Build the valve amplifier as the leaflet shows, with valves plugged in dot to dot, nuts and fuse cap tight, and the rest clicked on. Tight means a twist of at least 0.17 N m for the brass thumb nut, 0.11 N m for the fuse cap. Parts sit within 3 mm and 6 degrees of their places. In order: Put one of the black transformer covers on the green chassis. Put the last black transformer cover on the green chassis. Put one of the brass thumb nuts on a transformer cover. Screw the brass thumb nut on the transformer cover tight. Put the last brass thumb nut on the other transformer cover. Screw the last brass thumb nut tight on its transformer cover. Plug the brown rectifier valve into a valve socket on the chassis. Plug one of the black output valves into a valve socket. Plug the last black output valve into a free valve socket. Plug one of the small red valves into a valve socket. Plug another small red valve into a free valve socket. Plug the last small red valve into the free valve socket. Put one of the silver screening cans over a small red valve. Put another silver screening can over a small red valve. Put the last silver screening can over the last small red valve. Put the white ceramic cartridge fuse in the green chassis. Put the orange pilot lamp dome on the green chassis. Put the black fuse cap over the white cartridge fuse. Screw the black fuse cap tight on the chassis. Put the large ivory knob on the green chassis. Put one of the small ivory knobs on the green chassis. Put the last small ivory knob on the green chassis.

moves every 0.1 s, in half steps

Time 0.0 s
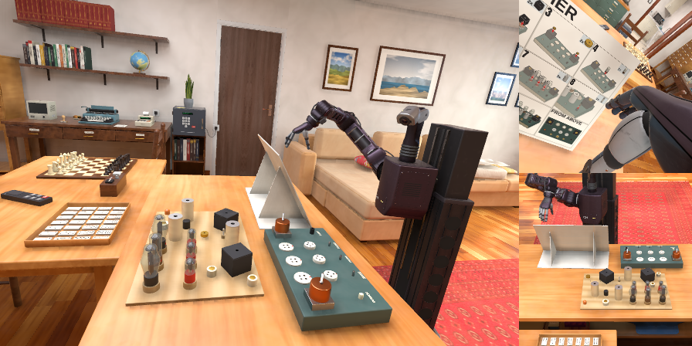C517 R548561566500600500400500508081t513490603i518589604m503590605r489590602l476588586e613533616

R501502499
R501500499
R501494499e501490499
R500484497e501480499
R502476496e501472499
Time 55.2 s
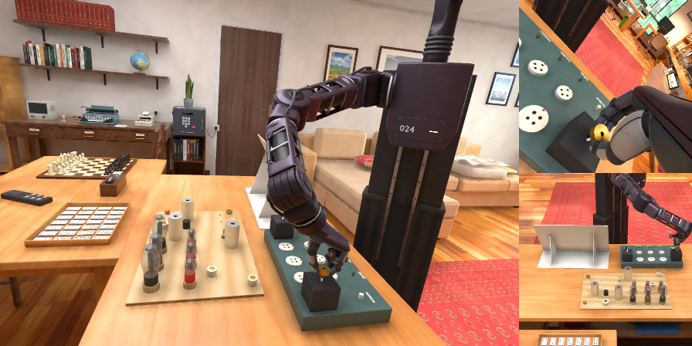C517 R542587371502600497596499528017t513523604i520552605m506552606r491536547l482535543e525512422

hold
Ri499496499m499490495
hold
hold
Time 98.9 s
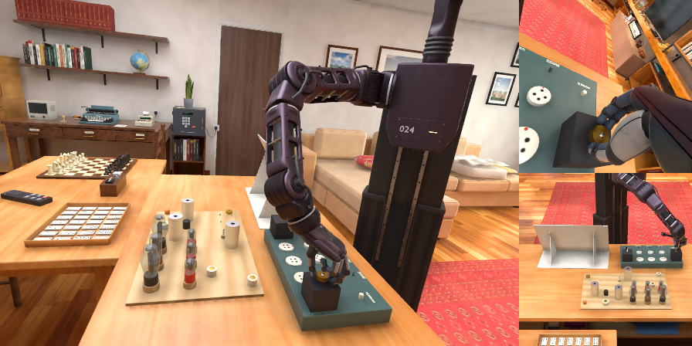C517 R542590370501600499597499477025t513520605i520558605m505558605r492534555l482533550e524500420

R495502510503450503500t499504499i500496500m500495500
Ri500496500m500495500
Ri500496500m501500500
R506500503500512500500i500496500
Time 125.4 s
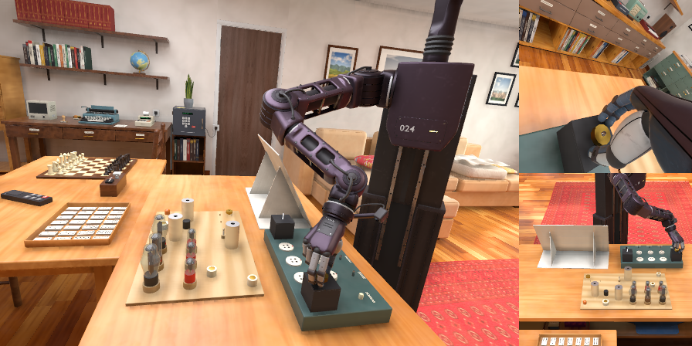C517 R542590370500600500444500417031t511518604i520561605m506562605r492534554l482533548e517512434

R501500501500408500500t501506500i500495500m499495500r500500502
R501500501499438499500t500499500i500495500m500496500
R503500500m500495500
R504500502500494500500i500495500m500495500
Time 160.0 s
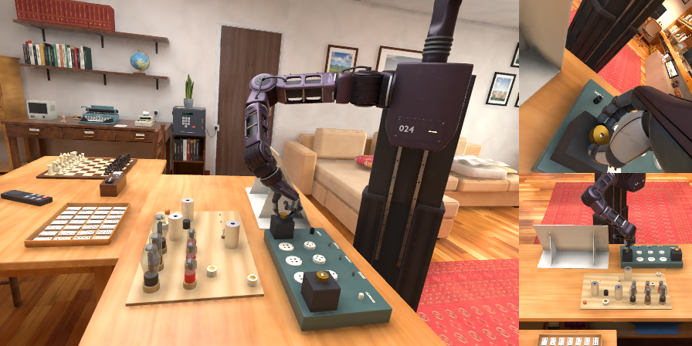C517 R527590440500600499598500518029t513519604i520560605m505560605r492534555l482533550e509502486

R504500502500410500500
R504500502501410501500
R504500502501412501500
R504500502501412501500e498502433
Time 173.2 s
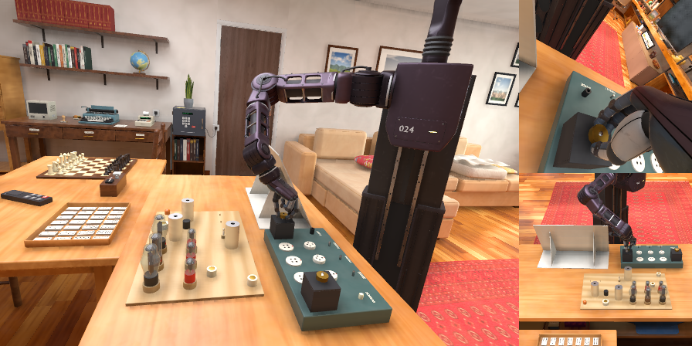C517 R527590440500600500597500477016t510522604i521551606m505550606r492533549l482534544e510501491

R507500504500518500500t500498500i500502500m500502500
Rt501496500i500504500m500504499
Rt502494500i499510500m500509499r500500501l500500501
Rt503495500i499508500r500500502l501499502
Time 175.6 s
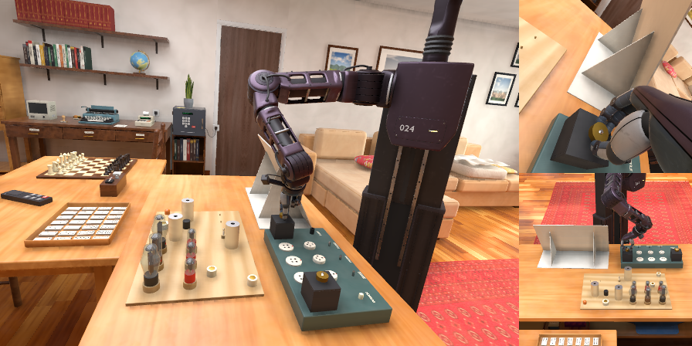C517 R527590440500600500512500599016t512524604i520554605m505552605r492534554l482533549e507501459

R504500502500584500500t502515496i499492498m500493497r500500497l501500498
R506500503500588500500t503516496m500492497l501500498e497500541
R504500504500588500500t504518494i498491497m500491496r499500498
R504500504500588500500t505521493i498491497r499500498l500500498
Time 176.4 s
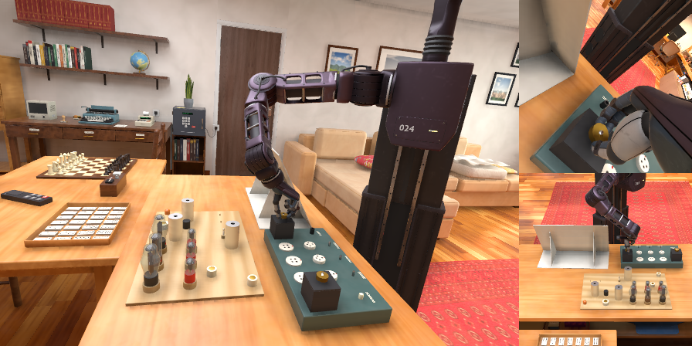C517 R526590440500600500597500523015t511524604i520553605m505551605r492534549l482533544e508502480

R508500506500588500500
R508500506500584500500t504517495i499493498m499493497r500500499l500501499
R508500506500558500500t502506499i500498499m500498499r500499500l500501500
R508500506500530500500t500499500i500501500m500501500l500500501
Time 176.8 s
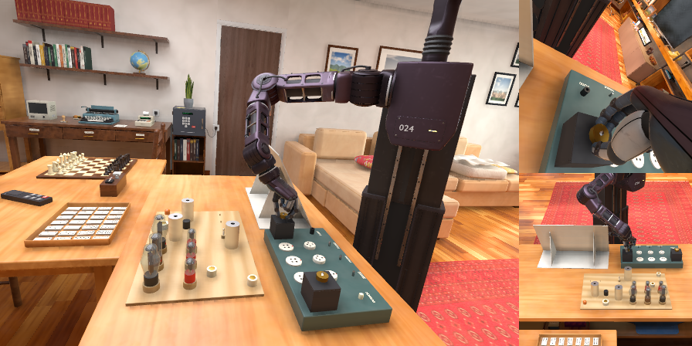C517 R526590440499600499597500475017t509523604i520553605m505552605r492534548l482534544e510501492

Rt501497500i500504500m501503500r500500501
Rt502496500i500506500m500505500
Rt503496500m500508500r500500502l501499502
Rt504498500m500506501l500499503
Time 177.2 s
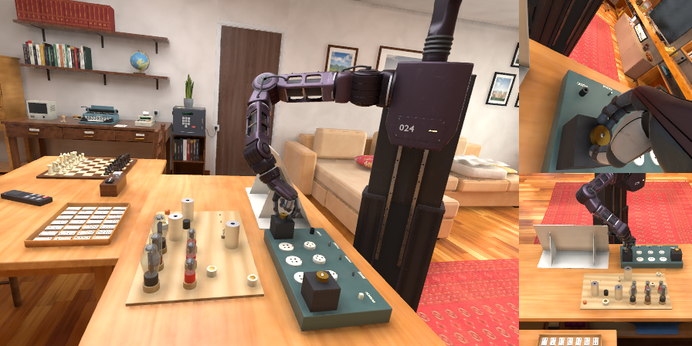C517 R527590441500600499596500473028t511518604i520559605m505559605r492534550l482533546e511501494

Rt502500500i500501501m500503500r500501504
R506500500501482501500r500500503l500500502
R506500500501448501500r500500503l500501502
R504500499501422501500l501500501
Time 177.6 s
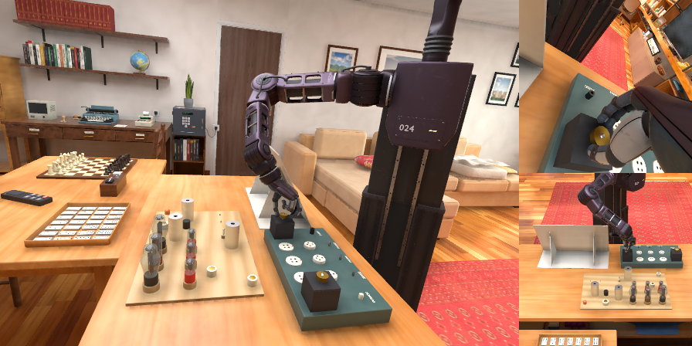C517 R527590441499600499600501495029t513518604i520560606m505560605r492534554l482533549e510501490

R503500500500412500500r500500502l501500501
R504500502500410500500l500500501e487506425
R506500503501410501500l500500501
R504500502501410501500
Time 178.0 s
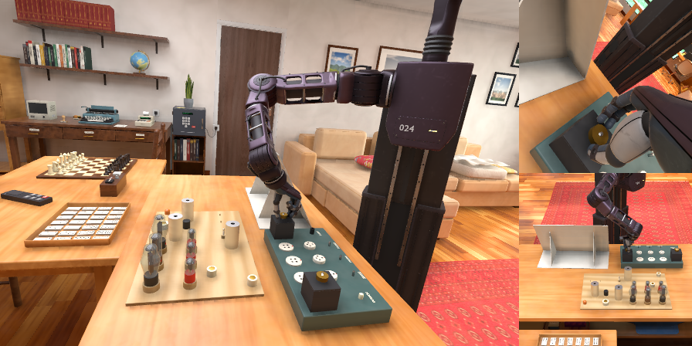C517 R527590441500600499584501554029t513518604i520560606m505560605r492534555l482533550e507502478

R504502502501410501500
R504502502501412501500e499504438
R504500504501410501500
R504500502501410501500t500505500i500494500m500496500e500492448
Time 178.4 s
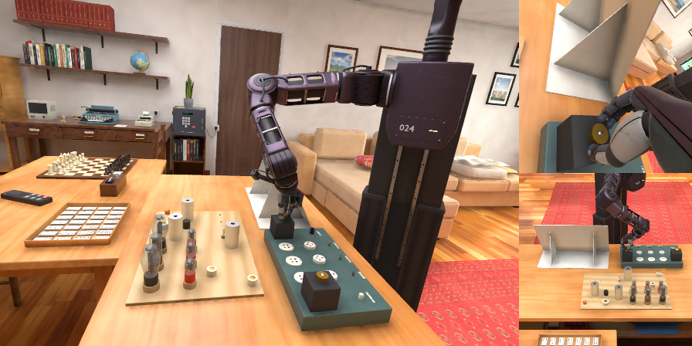C517 R527590441500600499536501593029t513519604i520559606m505560605r492534555l482533550e507503467

R504500502500412500500e503488445
R503500500500432500500t500505500i500494500m500496501
R504500502501464501500t500499500i500494500m500496501
Rt500499500i500498499m500495500
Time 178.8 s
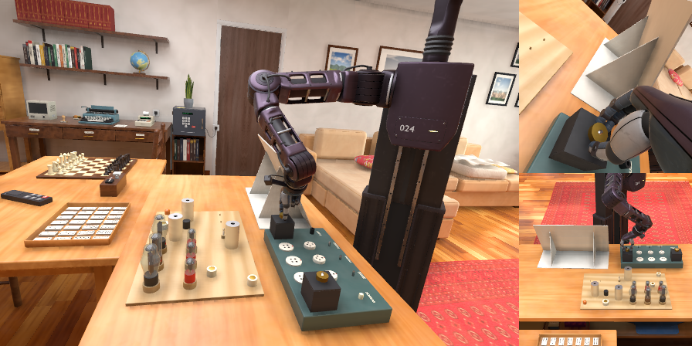C517 R527590441500600500498500600021t513522605i520555606m505555606r492534555l482533550e507501459

Rm500494500
R503502500500518500500m500494500
R503502500500550500500m500496500
R503502500499576501500t500509498i499495499m500496498r500500499e496498534
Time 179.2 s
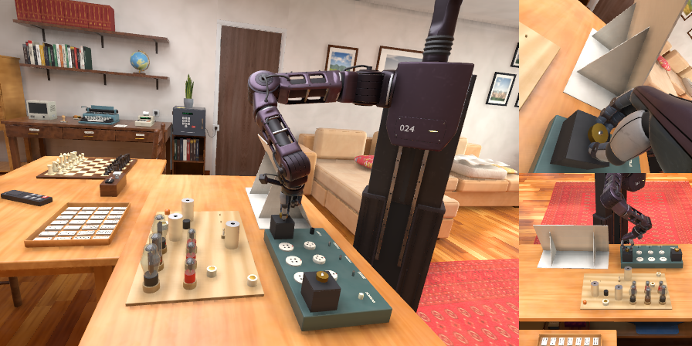C517 R527590441500600500519500598019t512521605i520554605m505551607r492534555l482533550e507502460

R503500500499586501500t501517496i499492498m499493496r500500497l500500498
R503500500500588500500t503524492i498489497m499489494l501500498
R504500502500590500500l501500498
R506500503500590500500t504523492i498488496m500487494r500500498l501500498
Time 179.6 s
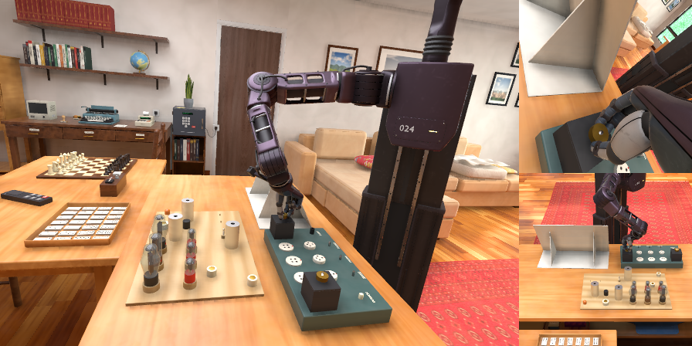C517 R527590440500600500567500575016t511523604i520553605m505550606r492534553l483533548e507502469

R506500503500588500500r500500498
R504500504500588500500t505523492m499488494r500500498l500500498
R504500504499588501500
R505500506500590500500r500500498l500500498
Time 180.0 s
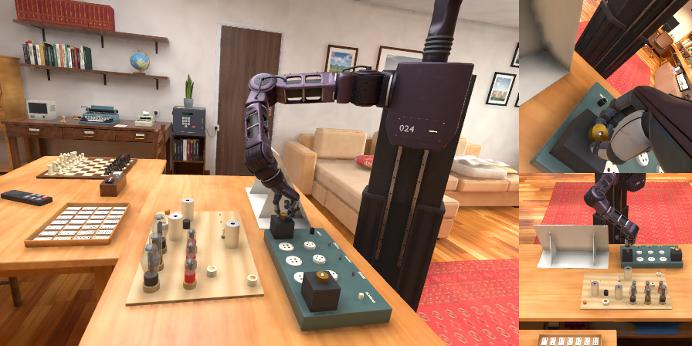C517 R527590440499600500597501523015t511523605i520552605m505550606r492534551l482533546e508502482

R505500506500588500500
R505500506500572500500t503512497i499494499m500494498
R507500504500542500500t501500500i501500500m501500500r500500501l500500501
R507500504500518500500t500498500i500502500m500502500
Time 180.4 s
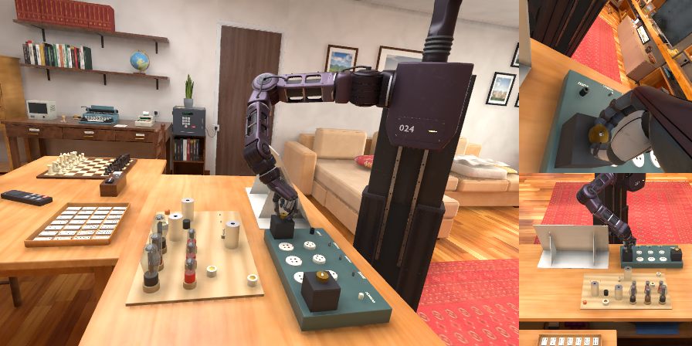C517 R527590440499600500597500475017t510522605i520552606m505551606r492534549l482533545e510501493

Rt501496500i500504500m500504500
Rt502495500i500508500m500509499r500500502l500500501
Ri500506500m500509499l500500502
Rt501500500m500505500l500500503
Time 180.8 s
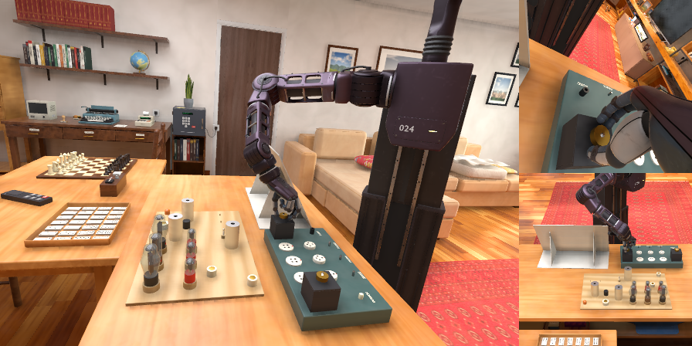C517 R527590441500600500596500473031t512517605i520560606m505560605r492534552l482533547e511501493

R506500500500494500500t501502500m500501500r500500502
R504500502500466500500l500500502
R504500502501434501500r500500502
R504500502501414501500l500500501e482510423
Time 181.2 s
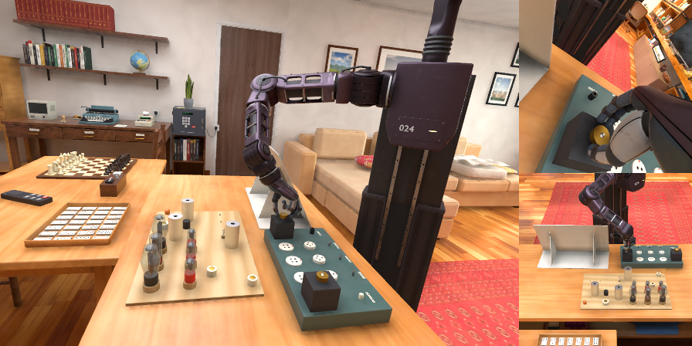C517 R527590441500600500600500502029t512519605i520560606m506560605r492534554l482533549e509502489

R506500500501410501500r500500502
R504500502500410500500
R506500503501410501500e492508428
R503502503501410501500
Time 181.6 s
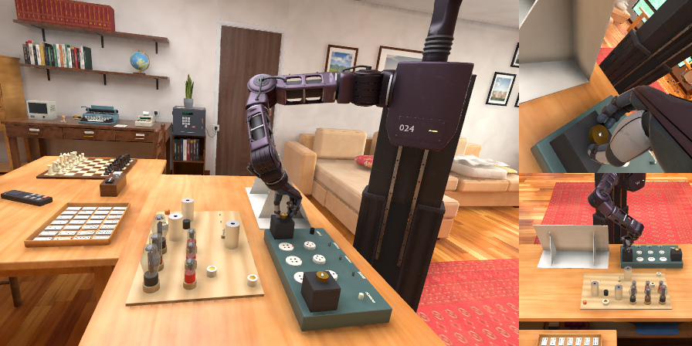C517 R527590441500600499579501561029t513519605i520560606m506560605r492534555l482533550e507503476

R504500502501410501500
R504500502500412500500e499498443
R504500502501412501500t500506500i500494500m500495500
R504500502501412501500e501492449
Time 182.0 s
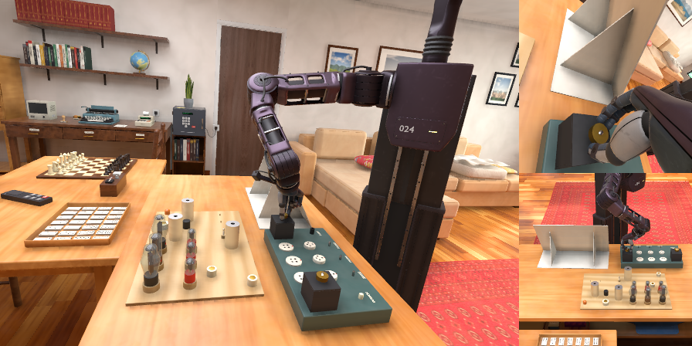C517 R527590441500600499537501593027t513520605i520559606m506559605r492534555l482533550e507503465

R504502502501418501500t500506500i500494500m500495500e503486451
R504500502500446500500t500500499i500494500m500495500
R504500502500478500500i500499500m500495500
Rm500495500
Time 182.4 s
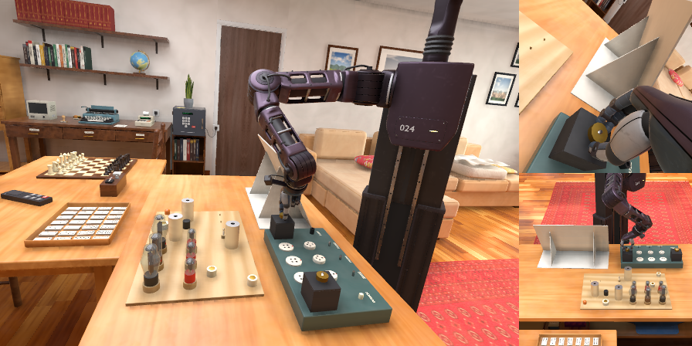C517 R527590441501600500498500600020t513521604i520555606m506552606r492534555l482533550e507501458

R503502500499506501500m500494500
R503502500501534501500t500505500i499494499m500498499
R503502500501566501500t501513498i499490498m499495497r499500498l500500499
R503502500500584500500t502520494i498488496m499491495l501500498
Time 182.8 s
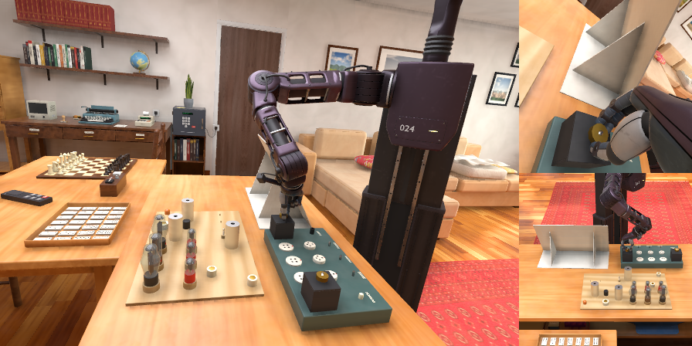C517 R527590441500600500527500596016t511523604i520553606m505551605r492534554l482533549e507501461

R504502502497588500500t504522492i498487495m499489494r500500497
R504500502499588501500t505523492i498486495m500488494l501501498e499502545
R504500502500588500500m500489495r500500498l501500498
R504500502500588500500r500500498l500500498
